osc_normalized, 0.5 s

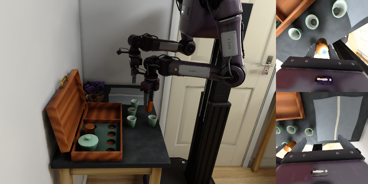R 357 -115 167, 0 0 -100, 0 -100 0, 110. L 286 74 104, 0 0 -100, -64 -77 0, 42. Base. Camera 454 1040 600, -10 -90 -41, -99 8 6

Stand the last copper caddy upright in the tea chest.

[0.002, -0.001, -0.001, 0.000, 0.000, 0.000, -1.00, 0.377, 0.146, 0.078, 0.005, -0.009, 0.119, 0.33, 0.000, 0.000, 0.000]
